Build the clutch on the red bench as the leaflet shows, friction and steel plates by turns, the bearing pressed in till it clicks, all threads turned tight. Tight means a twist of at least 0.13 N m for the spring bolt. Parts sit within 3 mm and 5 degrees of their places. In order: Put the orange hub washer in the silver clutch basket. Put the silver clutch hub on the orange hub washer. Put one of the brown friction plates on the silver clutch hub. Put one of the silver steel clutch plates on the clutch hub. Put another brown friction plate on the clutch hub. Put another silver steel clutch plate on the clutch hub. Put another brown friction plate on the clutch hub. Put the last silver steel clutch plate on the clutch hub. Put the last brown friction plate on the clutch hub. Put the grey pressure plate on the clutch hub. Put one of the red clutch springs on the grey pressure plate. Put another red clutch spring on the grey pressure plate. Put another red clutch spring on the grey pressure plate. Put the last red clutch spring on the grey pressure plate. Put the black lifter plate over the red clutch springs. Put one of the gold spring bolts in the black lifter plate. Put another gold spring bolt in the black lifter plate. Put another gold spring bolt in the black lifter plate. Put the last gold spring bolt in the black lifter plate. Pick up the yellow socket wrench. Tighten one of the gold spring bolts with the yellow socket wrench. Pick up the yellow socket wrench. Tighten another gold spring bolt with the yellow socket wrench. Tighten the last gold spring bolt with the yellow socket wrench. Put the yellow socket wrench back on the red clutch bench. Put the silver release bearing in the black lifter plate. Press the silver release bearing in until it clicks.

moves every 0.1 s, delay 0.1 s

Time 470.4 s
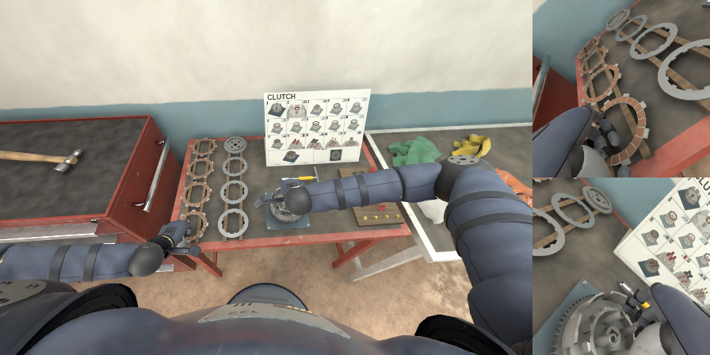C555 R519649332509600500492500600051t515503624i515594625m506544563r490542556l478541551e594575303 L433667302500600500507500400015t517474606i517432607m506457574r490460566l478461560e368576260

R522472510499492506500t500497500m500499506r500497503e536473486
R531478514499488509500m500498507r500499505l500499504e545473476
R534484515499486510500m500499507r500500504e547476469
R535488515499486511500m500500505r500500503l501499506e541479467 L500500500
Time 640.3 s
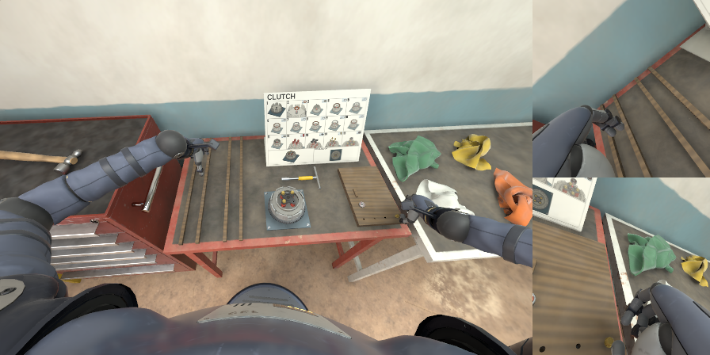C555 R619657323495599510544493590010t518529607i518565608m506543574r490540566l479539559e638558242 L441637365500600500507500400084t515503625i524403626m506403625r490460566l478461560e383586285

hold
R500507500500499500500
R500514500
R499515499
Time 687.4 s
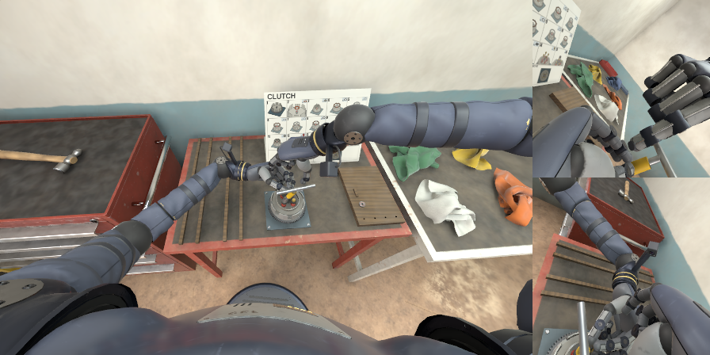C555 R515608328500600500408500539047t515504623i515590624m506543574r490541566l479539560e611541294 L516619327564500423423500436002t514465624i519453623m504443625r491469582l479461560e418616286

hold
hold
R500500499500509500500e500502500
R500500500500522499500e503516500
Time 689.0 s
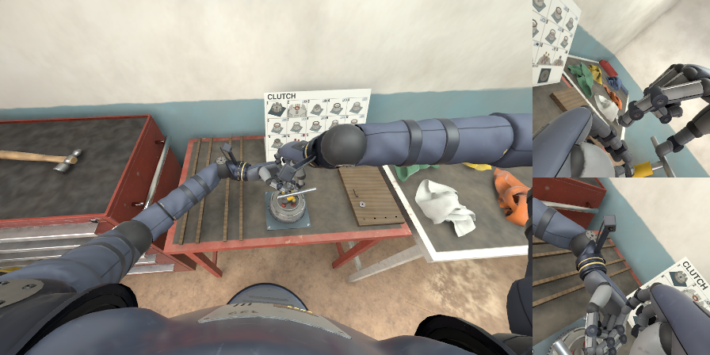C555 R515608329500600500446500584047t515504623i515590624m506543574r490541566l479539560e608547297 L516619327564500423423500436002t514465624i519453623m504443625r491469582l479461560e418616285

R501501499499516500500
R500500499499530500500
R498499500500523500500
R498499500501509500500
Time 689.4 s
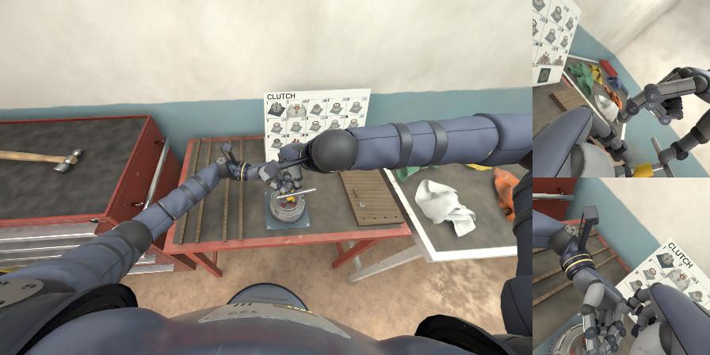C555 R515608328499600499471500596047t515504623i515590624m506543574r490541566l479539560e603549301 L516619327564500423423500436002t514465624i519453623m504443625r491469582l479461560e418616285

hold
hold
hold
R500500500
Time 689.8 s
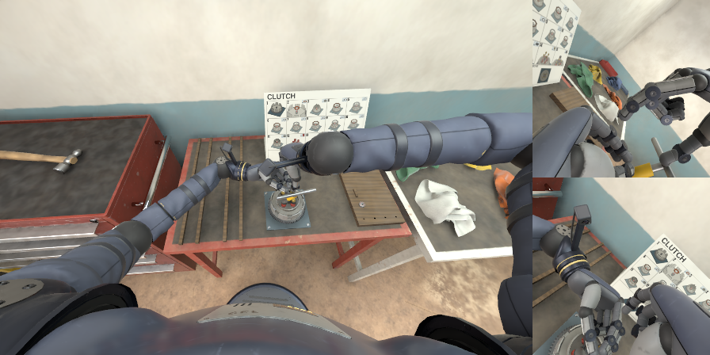C555 R515608328499600500473500596047t515504623i515590624m506543574r490541566l479539560e602549301 L516619327564500423423500436002t514465624i519453623m504443625r491469582l479461560e418616286

hold
R500501501
hold
R500500500
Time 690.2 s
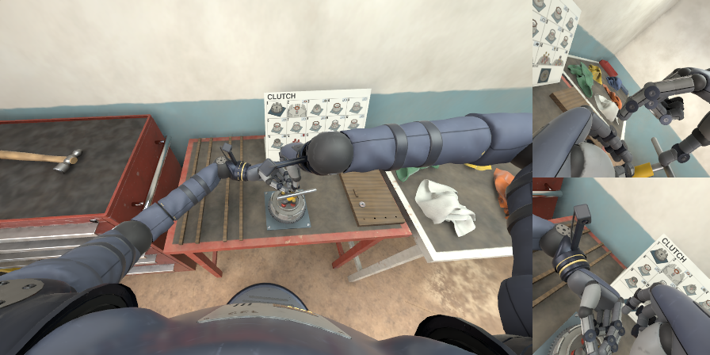C555 R515608329499600500473500596047t515504623i515590624m506543574r490541566l479539560e603549301 L516619327564500423423500436002t514465624i519453623m504443625r491469582l479461560e418616285

hold
hold
R500500500499517499500
R500500500500530499500
R498500499500523500500
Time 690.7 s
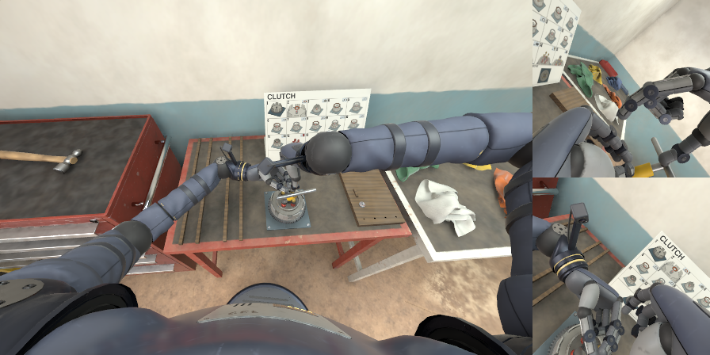C555 R515608329500600499488501599047t515504623i515590624m506543574r490541566l479539560e597550305 L516619327564500423423500436002t514465624i519453623m504443625r491469582l479461560e418616286

R499499500500509500500
hold
hold
hold
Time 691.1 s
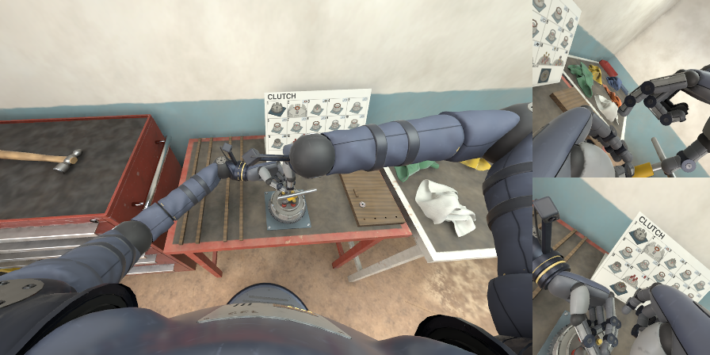C555 R515608328500600499502501600047t515504623i515590624m506543574r490541566l479539560e595551306 L516619327564500423423500436002t514465624i519453623m504443625r491469582l479461560e418616286

R499500500
R498500500
hold
R500500500
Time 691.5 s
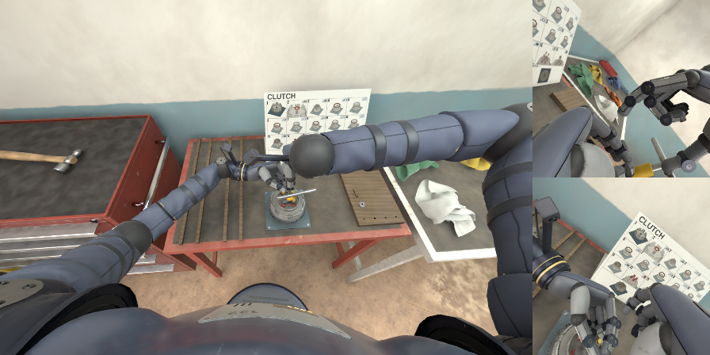C555 R515608328500600499502501600047t515504623i515590624m506543574r490541566l479539560e595551306 L516619327564500423423500436002t514465624i519453623m504443625r491469582l479461560e418616285

hold
hold
hold
R499490501 Lt501507500i504481503m502491500r499491484
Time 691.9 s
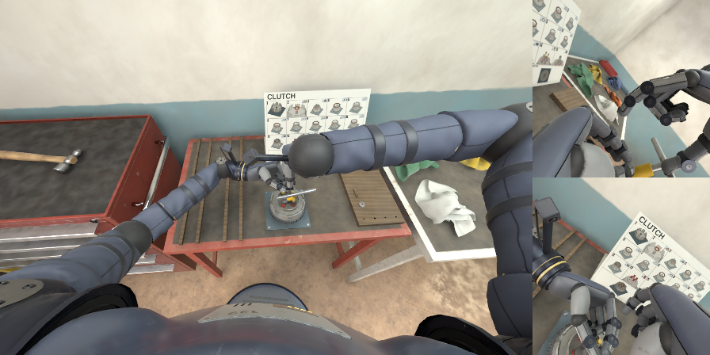C555 R515608329500600499502501600047t515504623i515590624m506543574r490541566l479539560e595551306 L516619327564500423423500436002t514465624i519453623m504443625r491469582l479461560e418616285

R501481502e501486499 Lt501515500i503474503m502483500
R506479504501498502500 Li504478502
R513483506501495504500 Lt500509500i502488500r500499500
R526491510500491506500 Lr500499500
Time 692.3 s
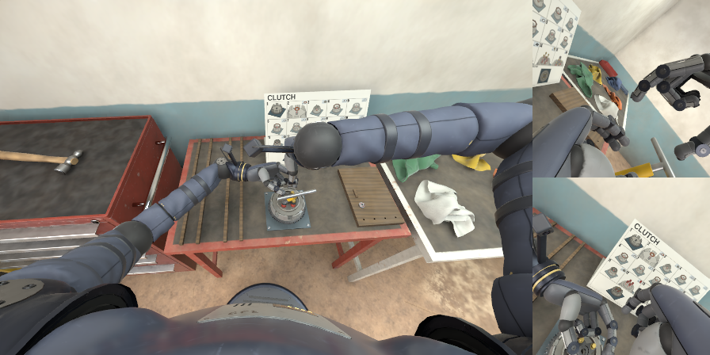C555 R517601330497600500498500600047t515504623i515590624m506543574r490541566l479539560e600547303 L516620327564500423423500436037t515479624i523428625m506426625r490461567l479461560e419616285

R536497513501487509500
R542501514501485511500
R543502514502485511500
R540508513502484511500
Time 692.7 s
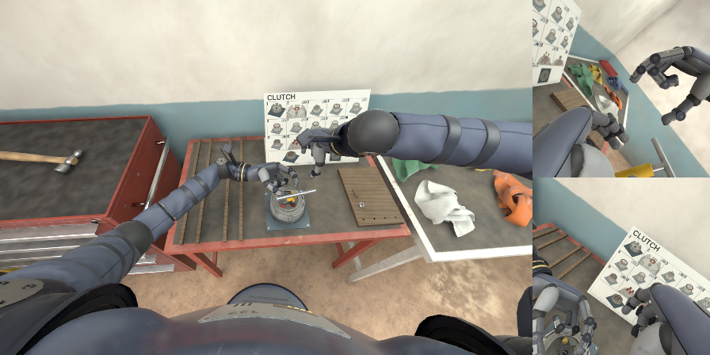C555 R532601336484599500478497598047t515504623i515590624m506543574r490541566l479539560e621551283 L516620327564500423423500436040t515481624i524426625m506426625r490460567l479461560e418616285

R535517513502484511500
R531526513502485511500
R527531511502486511500
R522528509502489508500
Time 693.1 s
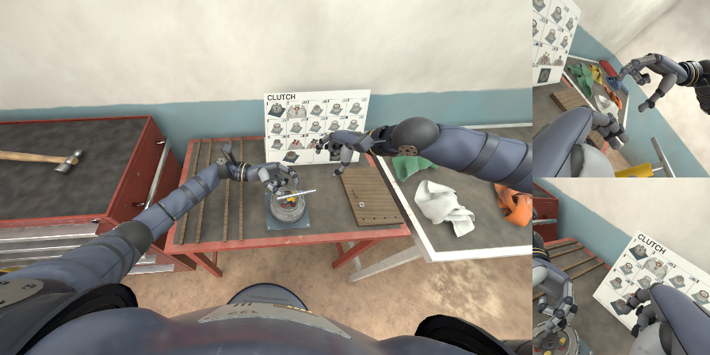C555 R546611341468595496458490590047t515504623i515590624m506543574r490541566l479539560e631556268 L516620327564500423423500436040t515481624i524426625m506426625r490460567l479461560e418616285

R516520507502492506500
R507511503
Re500497501
hold
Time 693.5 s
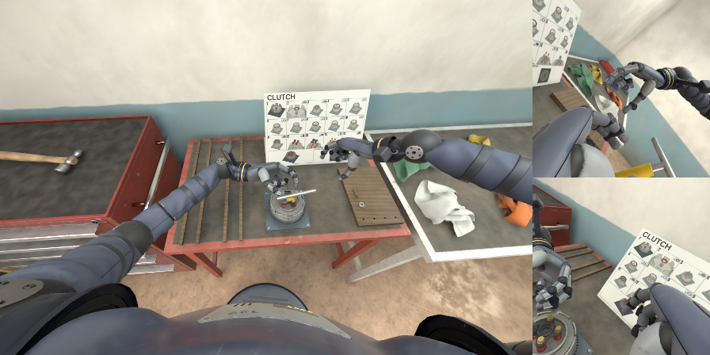C555 R550616343464593495452486587047t515504623i515590624m506543574r490541566l479539560e631557267 L516620327564500423423500436040t515481624i524426625m506426625r490460567l479461560e418616285

R500499500
hold
hold
hold
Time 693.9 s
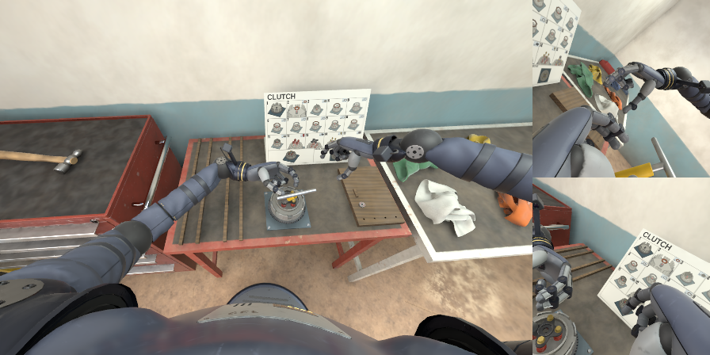C555 R550616343464593495452486587047t515504623i515590624m506543574r490541566l479539560e631557267 L516620327564500423423500436040t515481624i524426625m506426625r490460567l479461560e418616285

hold
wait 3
L501500497505499502500t500495500i500505500m500505500
R500499499 L502500494509497503500
R500499499 L502500491513496504500t500498500i500501500m501500500
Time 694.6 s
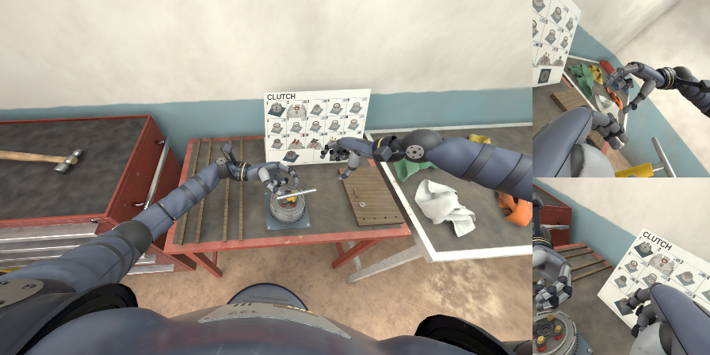C555 R550616343464593495452486587047t515504623i515590624m506543574r490541566l479539560e631557267 L516620326565504424424502435035t515478624i524428625m506429625r490460567l479461560e416616285

L502500489515495505500t501490498i500504499m500503499r500500498l500499499
L502500488516495506500t500499500i500501500m500501500r500500499l500499500
L502500489515496506500t500493498i500504499m500504499r500500499l500500499
L502500491512497504500t500504501i500499501m500500501r500500501l500500501
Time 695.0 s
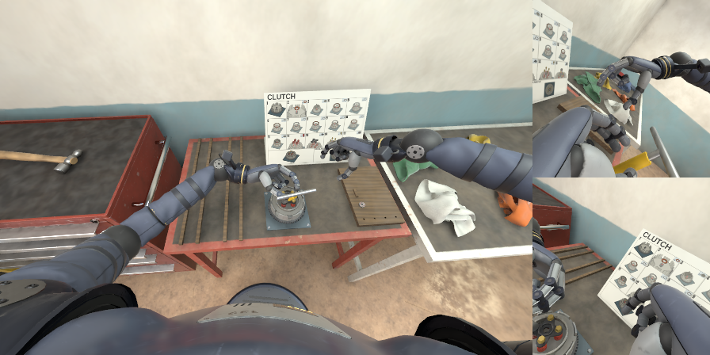C555 R550615343464593495452486587047t515504623i515590624m506543574r490541566l479539560e632557267 L517621322569525432428511431026t515473624i524431625m506431625r490460565l479460559e410615282

L502500493509497503500e490496498
L501500496e493496500
hold
L500500500500500500500
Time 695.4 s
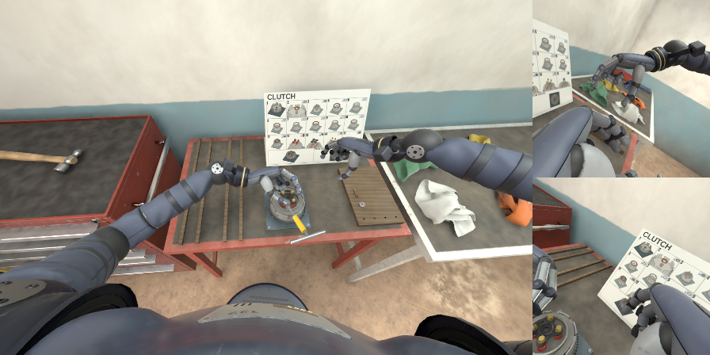C555 R550615343464593495452486587047t515504623i515590624m506543574r490541566l479539560e632557267 L518621320570535438430515430030t515475624i524430626m506431626r490460566l478461560e407613281

hold
hold
R500500500
hold
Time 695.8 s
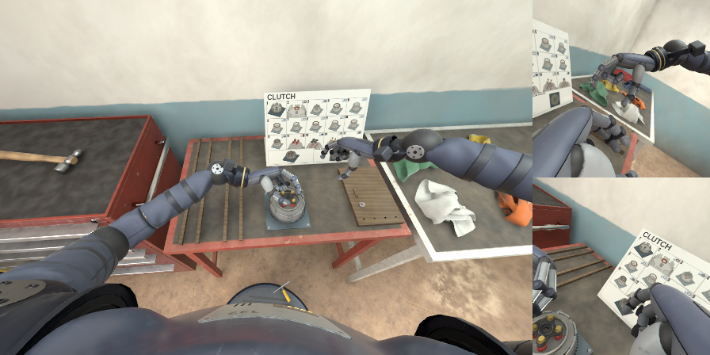C555 R550615343464593495452486587047t515504623i515590624m506543574r490541566l479539560e632557267 L518621320570535438430515430030t515476624i524430626m506431626r490460566l478461560e407613281

Lt500495500i500506500m500505500
Lt500494500m500506500
Li500507500m500506500
Lt500495500i500507500m500506500
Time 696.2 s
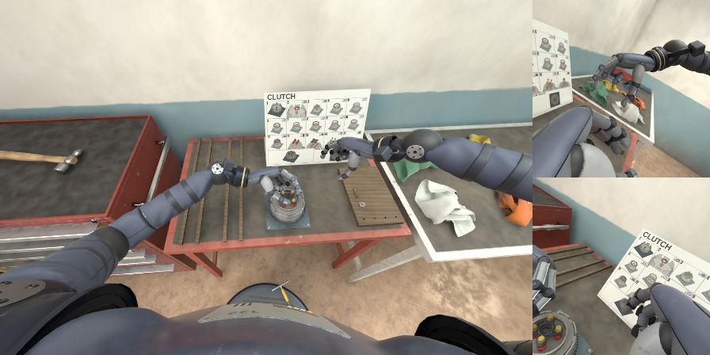C555 R550615343464593495452486587047t515504623i515590624m506543574r490541566l479539560e632557267 L518621320570535438430515430020t515471625i524436626m506436626r490460566l478461560e407613281

Lt500496500i500507500m500506500
Lt500496500i500507500m500506500
Lt499495500i500507500m500506500
Lt499495500i500507499m500506499
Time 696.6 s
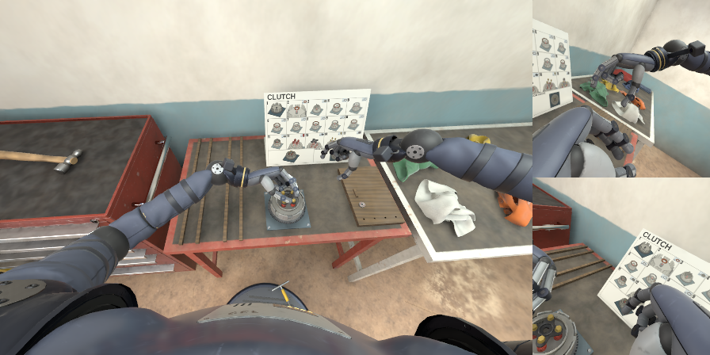C555 R550615343464593495452486587047t515504623i515590624m506543574r490541566l479539560e632557267 L518621320570535438430515430006t515465625i524445626m506444626r490460566l478461560e407613281

Lt500495500m500506499
Lt500495500
Lt500495500m500502500
Lt500495498i499502499m500502499r500500499l500500499
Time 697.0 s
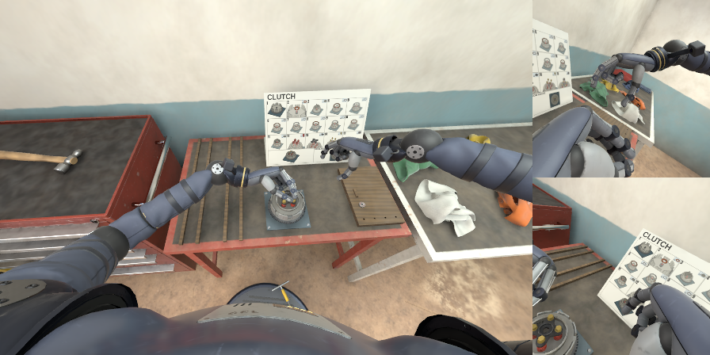C555 R550615343464593495452486587047t515504623i515590624m506543574r490541566l479539560e632557267 L518621320570535438430515430000t515460625i524450625m506449625r490460566l478461560e407613281

Lt501488495i498505498m499506497r500500497l500500498
Lt501488495i498506498l501500497
Lt501497499i500502500m500502500r500500497
Lr500500497l501499498 B499500500
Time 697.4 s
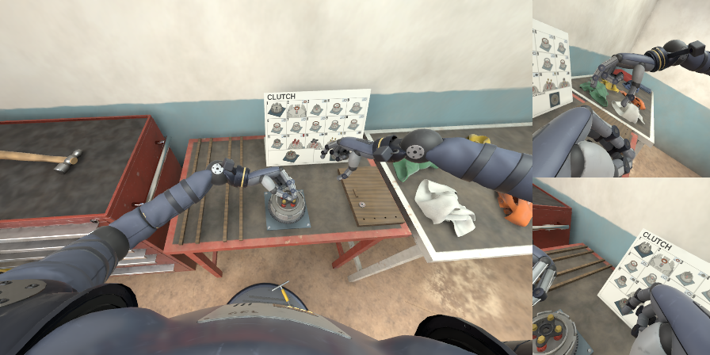C555 R550615343464593495452486587047t515504623i515590624m506543574r490541566l479539560e632557267 L518621320570535438430515430000t515458624i524450625m506450625r490460563l479461557e407613281

Lr500500497l500500498 B492500500
L500500499i499502499r500499498l500500498 B480500500
Lt500496499l500500499 B466500502
B453500505
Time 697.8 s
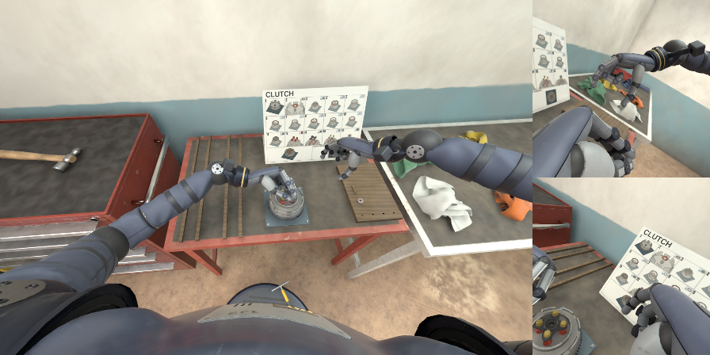C555 R550616342464593495452486587047t515504623i515590624m506543574r490541566l479539560e631557268 L518621319570535437430515430000t515459624i524450625m506450625r490459561l479460555e407613282

B444499506
B440499505
B440499503
B443499501
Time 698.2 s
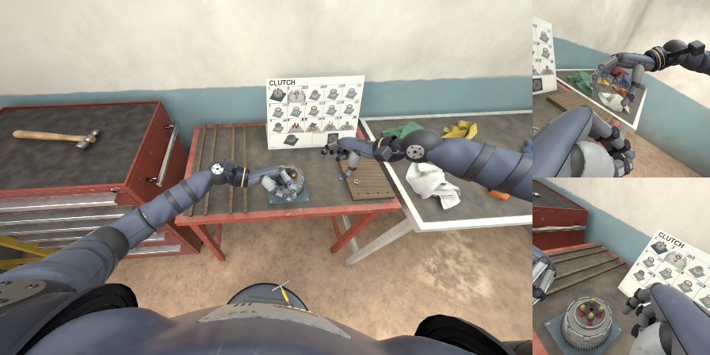C555 R550615343464593496452486587047t515504623i515590624m506543574r490541566l479539560e632557267 L518621320570535438430515430000t515459624i524450625m506450625r490459560l479460555e408613282

B450499501
B461499500
B475499499
B489499499
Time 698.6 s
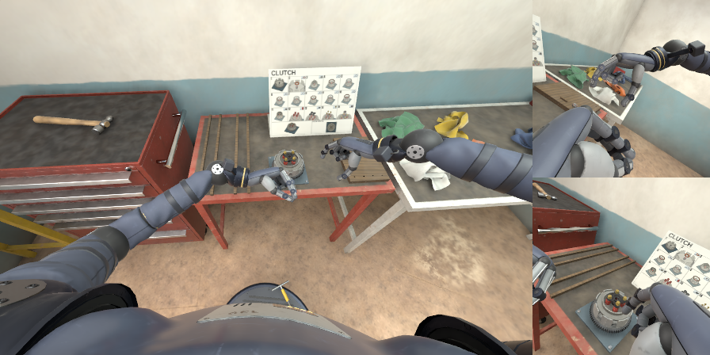C555 R550615343464593496452485587047t515504623i515590624m506543574r490541566l479539560e632557268 L518621320570535438430516430000t515459624i524450625m506450625r490459560l479460555e408613283

hold
hold
hold
hold
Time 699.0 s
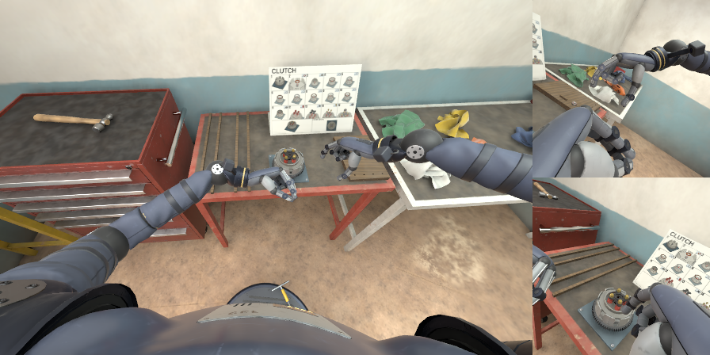C555 R550616343464593495452486587047t515504623i515590624m506543574r490541566l479539560e631557266 L518621319570535438430515430000t515459624i524450625m506450625r490459560l479460555e407613280

hold
hold
hold
B500500500
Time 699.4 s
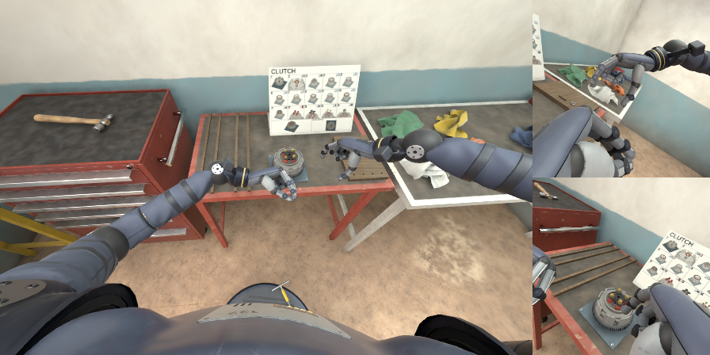C555 R550615343464593495452486587047t515504623i515590624m506543574r490541566l479539560e632557266 L518621320570535438430515430000t515459624i524450625m506450625r490459560l479460555e407613281

Rt500498501i501502501m500500505
Rt500493501i504508502m499505523
Rt500488501i506510502m499529544
Rt500487499i506512499m500552543
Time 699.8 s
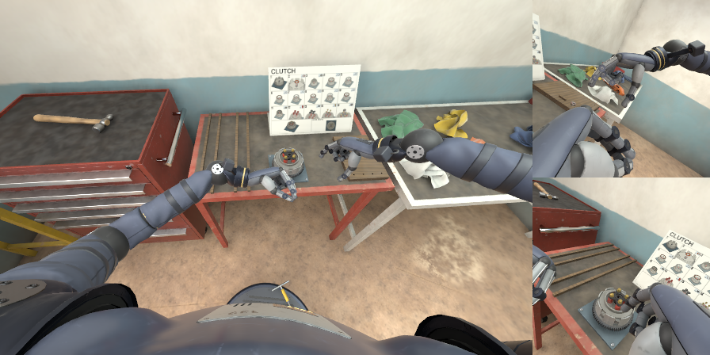C555 R550615343464593495452486587062t515497624i519598626m505549600r490541566l479539560e632557267 L518621320570535438430515430000t515459624i524450625m506450625r490459560l479460555e407613281

Rt500491499i505508499m501554525
Rm501535506
Rm501516500
hold
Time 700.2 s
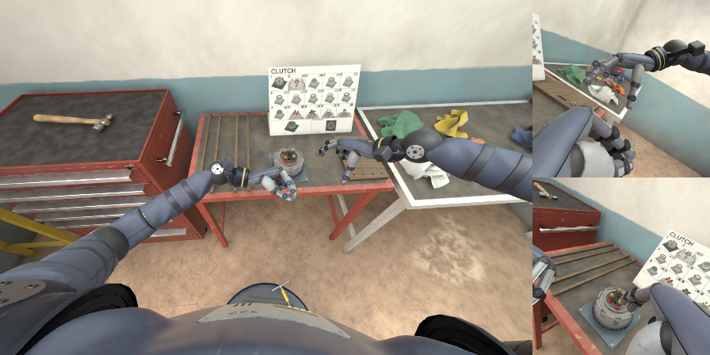C555 R550615343464593495452486587096t515488623i524606624m506604625r490541566l479539560e632557267 L518621320570535438430515430000t515459624i524450625m506450625r490459560l479460555e407613281

R499501499t500504501i500492501m500495500 L498500499
R497509492500500499500t500511501i500484501m500488500 L490500494
R494519484500501497500t500514501i500486501m500488500 L480500488
R490529476500501495500t500513500i500488500m500488500 L469500481
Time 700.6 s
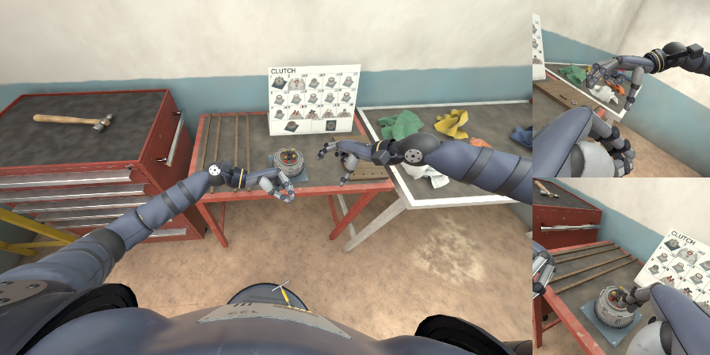C555 R549620339466594495453487587080t515498624i524591625m506595625r490541566l479539560e631558266 L514621317570535438430515430000t515459624i524450625m506450625r490459560l479460555e403613278

R487535470501501494500t500512500i500488500m500488500 L461499477
R486539467501501494500t500513500i500489500m500488500 L459499476
R487540468501502494500t500513500i500488500m500488500 L462500478
R487540468501502494500t500511500i500495500m500488500 L471500482
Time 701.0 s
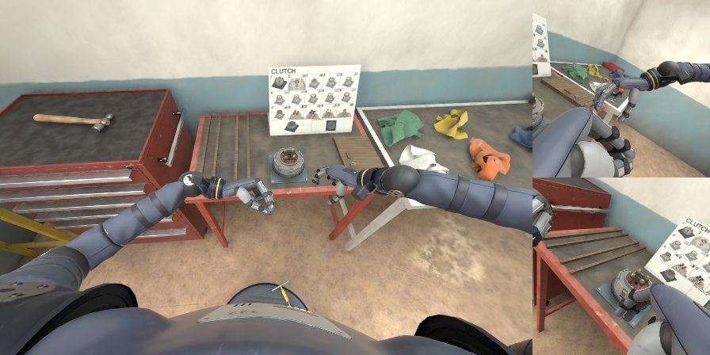C555 R544636327474597497453490588049t515514624i524577626m506580625r490541566l479539560e631566264 L497621308570535438430515430000t515459624i524450625m506450625r490459560l479460555e390608266

R487540468501501493500t500508500i500495500m500495500 L480500487
R487540469501501493500t500502500i500496500m500495500 L489500494
R487541469501501494500t500502500i500497500
R487541468500501494500t500507499i500496499m500494499r500500499l500500499e489531497
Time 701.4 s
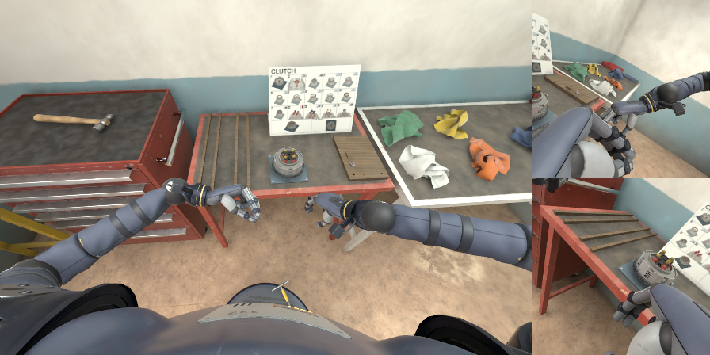C555 R538653313483599498454494589036t515521624i523572626m506572625r490541566l479539560e628580262 L492621304570535438430515430000t515459624i524450625m506450625r490459560l479460555e386606261

R487540468500502493500t500502500i500499500m500499500r499500500l501500500e487531497
R487540468501502493500m500501500l501500500e484533495
R487540467501501493500i500501500r500500501l500500501
R487539468501501494500i500501500
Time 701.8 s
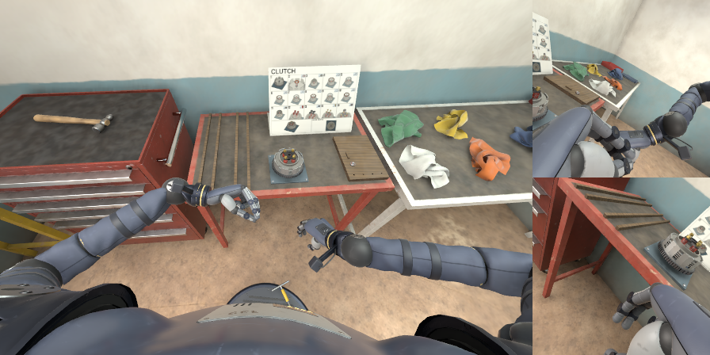C555 R533671299493600499456498590033t515523624i524571625m506571625r490540566l479539560e621594260 L492621304570535438430515430000t515459624i524450625m506450625r490459560l479460555e386606261

R488537471501501494500
R491529476500501495500
R493520483500501497500
R497511491
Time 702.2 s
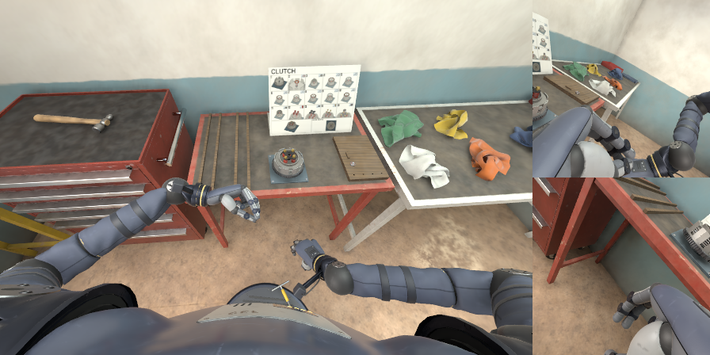C555 R529683289499600500457500590033t515523624i524571625m506571625r490541566l479539560e615604256 L492621304570535438430515430000t515459624i524450625m506450625r490459560l479460555e386606261

R499504497
hold
hold
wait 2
R500501500 L500502499
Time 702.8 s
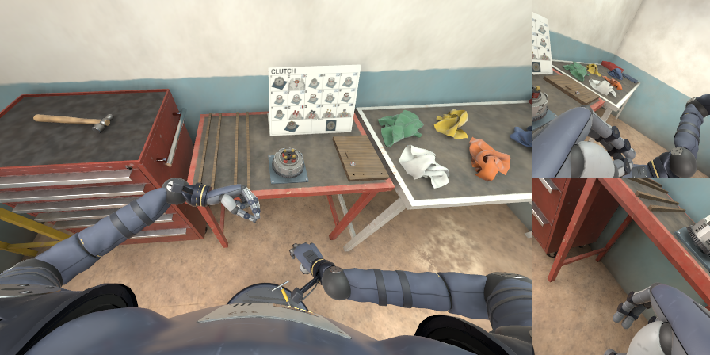C555 R529684288500600500457500590033t515523624i524571625m506571625r490541566l479539560e614605256 L492621304570535438430515430000t515459624i524450625m506450625r490459560l479460555e386606261

R500504500e500504504 L500505499e498503502
R500508500e500508504 L500508500e498507502
R500511500e500512502 L500511501e499511501
R500514500e500514500 L500513501e500514500
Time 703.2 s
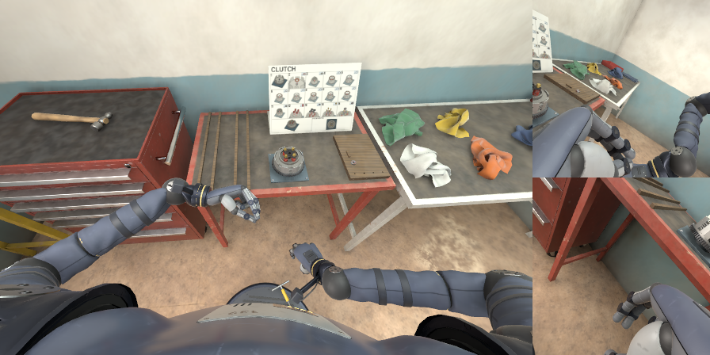C555 R529684288500600500457500590033t515523624i524571625m506571625r490541566l479539560e614605256 L492621304570535438430515430000t515459624i524450625m506450625r490459560l479460555e385605262

R500518500e500518500 L500517500e500518500
R500521500e500521500 L500520500e500520500
R500523500e499522500 L500523500e500522500
R500525500e498523500 L500526500e501523499
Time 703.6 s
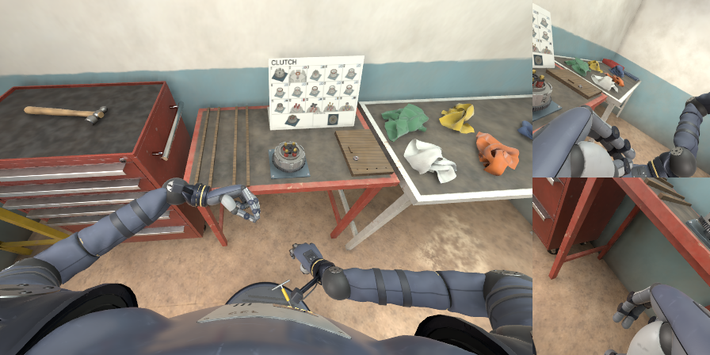C555 R529685288500600500457500590033t515523624i524571625m506571625r490541566l479539560e614605257 L492622304570535438430515430000t515459624i524450625m506450625r490459560l479460555e385605262

R500526500e498523499 L500526500e502523499
R500523500e499522499 L500523500e501522499
R500520500e500521500 L500520500e500520500
R500519500e500520500 L500520500e499520500
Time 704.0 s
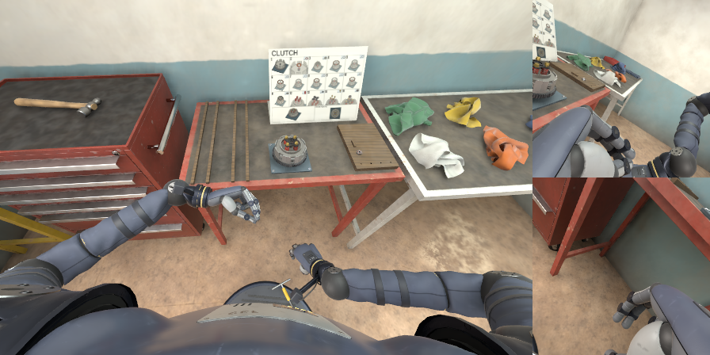C555 R529686288500600500457500590033t515523624i524571625m506571625r490541566l479539560e614605256 L492623304570535438430515430000t515459624i524450625m506450625r490459560l479460555e386606262

R500520500e500520500 L500520500e500520500
R500519500e500520500 L500519500e500520500
R500520500e500521500 L500520500e500520500
R500521500e500521500 L500521500e500521500
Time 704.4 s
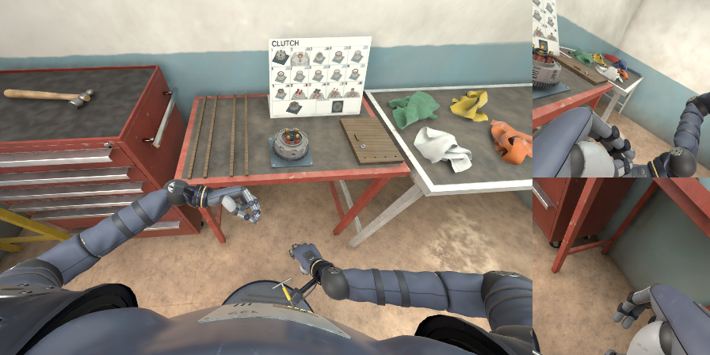C555 R529686288500600500457500590033t515523624i524571625m506571625r490541566l479539560e614605256 L492623304570535438430515430000t515459624i524450625m506450625r490459560l479460555e386606262

R500521500e500521500 L500521500e500521500
R500520500e500521501 L500520500e500520500
R500521500e500521500 L500521499e500521500
R500521500e500521500 L500521499e500521500
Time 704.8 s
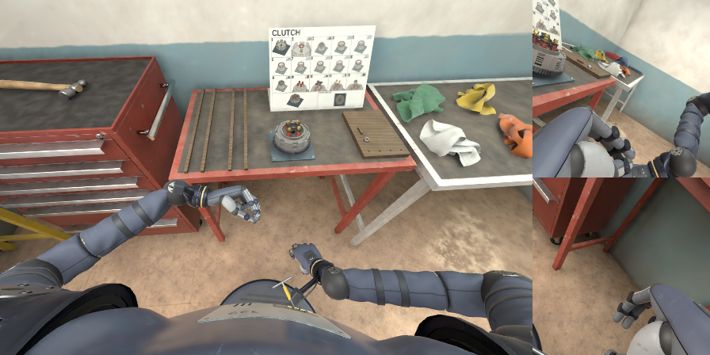C555 R529686288500600500457500590033t515523624i524571625m506571625r490541566l479539560e614604256 L492623304570535438430515430000t515459624i524450625m506450625r490459560l479460555e386605261

R500520500e500521500 L500520500e500521500
R500521500e500521500 L500521500e500521500
R500521500e500521500 L500521500e500521500
R500521500e500521500 L500521500e500521500
